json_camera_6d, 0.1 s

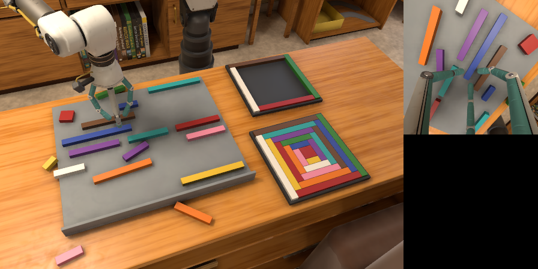R -241 -47 938, -2 65 76, -33 -72 61, 37, tips 0 -25 200, 22 12 200, -22 12 199. Base. Camera 776, 4 -63 -78
{"arm": {"position": [-0.241, -0.047, 0.938], "rotation": [-0.943, 0.238, -0.231, -0.331, -0.722, 0.607], "gripper": 0.037, "thumb": [0.000, -0.025, 0.200], "index": [0.022, 0.012, 0.200], "middle": [-0.022, 0.012, 0.199]}, "base": [0.000, 0.000, 0.000]}

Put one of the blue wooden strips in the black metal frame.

{"arm": {"position": [-0.297, -0.029, 0.939], "rotation": [-0.943, 0.237, -0.233, -0.331, -0.737, 0.590], "gripper": 0.037, "thumb": [0.000, -0.025, 0.199], "index": [0.022, 0.012, 0.200], "middle": [-0.022, 0.012, 0.199]}, "base": [0.000, 0.000, 0.000]}
